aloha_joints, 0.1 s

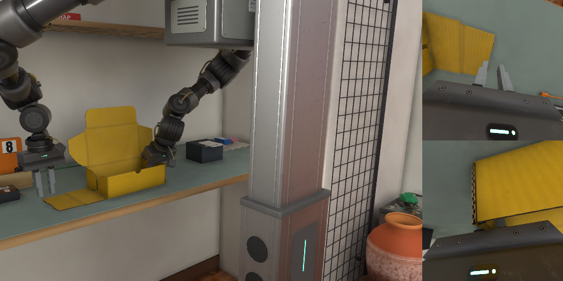R joints 51 3 -112 77 -33 -63 142, 463 -7 24, 56 1 -83, -2 100 0, 9. L joints 48 46 -84 83 -59 -21 119, 438 364 49, -1 -5 -100, -2 100 -5, 22. Torso joints 945. Base. Camera -597 725 415, 70 -68 -21, -69 -72 2
[0.845, 0.809, -1.461, 1.440, -1.038, -0.372, 2.078, 0.20, 0.882, 0.051, -1.960, 1.340, -0.568, -1.101, 2.479, 0.08, 0.945, 0.000, 0.000, 0.000]

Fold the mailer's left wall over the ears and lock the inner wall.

[0.840, 0.779, -1.511, 1.348, -0.985, -0.370, 2.031, 0.20, 0.882, 0.046, -1.977, 1.326, -0.547, -1.088, 2.476, 0.06, 0.944, 0.000, 0.000, 0.000]
